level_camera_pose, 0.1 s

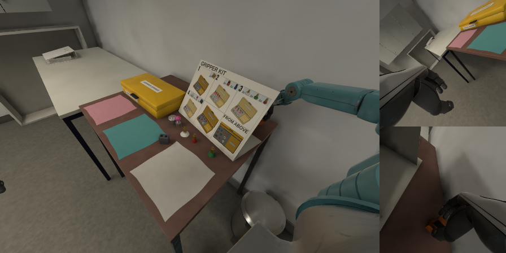R 369 444 588, 0 100 0, -17 0 99, 36, tips 15 22 124, 21 73 126, 5 73 125. L -447 342 138, -5 100 7, 56 8 -82, 32, tips 15 -23 124, 22 -71 125, 4 -70 125. Base. Head -34 41. Camera 494, 0 66 75, 100 0 0
R592611397500600500483500599036t500500500i500500500m500500500 L388586285495600507556508418032t500500500i500500500m500500500 B500500500 E500500

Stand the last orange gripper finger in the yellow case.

Ri500499500 Li500501500
